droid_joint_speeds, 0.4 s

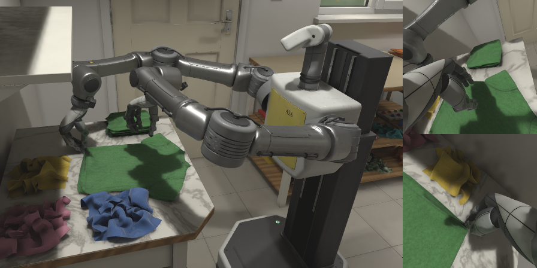R joints 92 44 -81 50 -87 76 -154, 771 -184 822, -34 1 -94, 94 0 -34, 0, tips 19 52 131, 20 61 136, 6 55 133, -11 53 131. L joints 100 36 -72 88 -89 60 -158, 571 -123 896, 0 0 -100, -58 82 0, 42, tips 14 -21 134, 25 -80 135, 7 -80 135, -12 -81 131. Torso joints 476. Base. Camera 742 901 1457, -30 -82 -49, -95 31 5

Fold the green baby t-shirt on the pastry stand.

[0.00, 0.00, 0.00, 0.00, 0.00, 0.00, 0.00, 1.00, 0.000, 0.000, 0.000, 0.000, 0.000, 0.000, 0.000, 0.000, 0.000, 0.000, 0.000, 0.000, -0.07, -0.32, 0.00, -0.11, 0.00, -0.11, -0.28, 0.59, 0.000, 0.000, 0.000, 0.000, 0.000, 0.000, 0.000, 0.000, 0.000, 0.000, 0.000, 0.000, 0.000, 0.000, 0.000, 0.000]
